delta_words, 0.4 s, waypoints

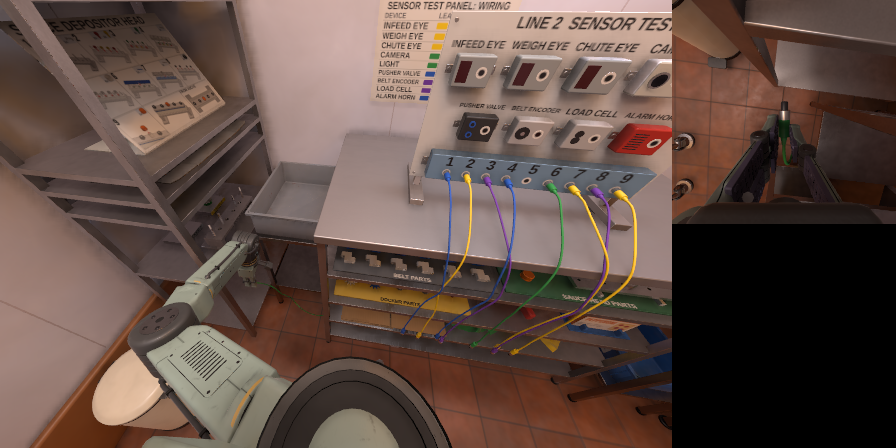R -340 803 479, -18 98 1, 4 0 100, 13. Base. Head 10 45. Camera 1314, 0 71 71, 100 0 0

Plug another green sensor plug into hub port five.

R right 18 up 142 near 18 cw 5 close 13 B500500500 E500500
